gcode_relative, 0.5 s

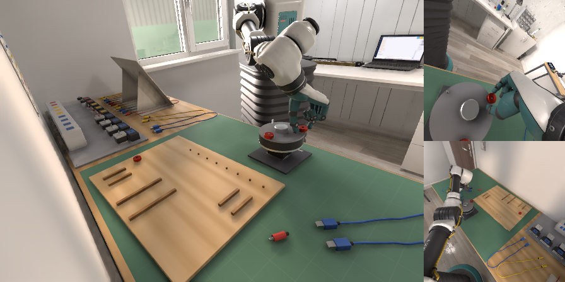R 604 -211 108, 0 1 -100, -15 99 1, 17, tips 15 25 125, 15 70 126, 6 44 74, -10 40 66, -22 39 60. Base. Camera 1103 -545 387, -87 13 -48, 19 98 -9

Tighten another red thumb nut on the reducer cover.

G91 G1 X0.0 Y0.1 Z-0.4 A-0.1 B0.1 C-6.8 S0.0
M100 (thumb) 0.5 6.2 0.0
M100 (index) 0.2 -7.3 0.1
